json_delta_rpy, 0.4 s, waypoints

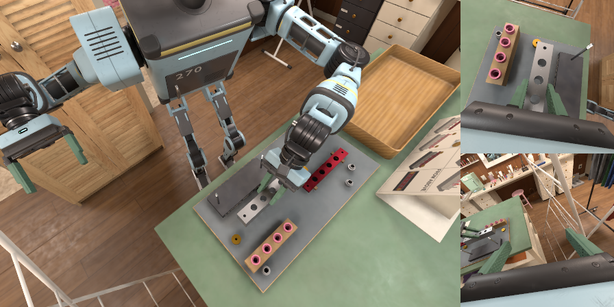R 364 -456 249, 87 12 -48, 9 -99 -8, 110. L 581 -24 88, 14 -54 -83, -97 -25 -1, 36. Base. Camera 761 -202 702, -48 20 -85, 46 89 -5

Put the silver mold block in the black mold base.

{"right": {"position": {"x": -0.5, "y": -0.1, "z": 0.0}}, "left": {"position": {"x": -58.0, "y": -31.2, "z": 66.5}, "rotation": {"roll": -0.7, "pitch": 0.0, "yaw": 0.0}, "grip": 0.00}, "base": {"forward": -0.1, "left": 0.0, "turn_left": 0.0}}
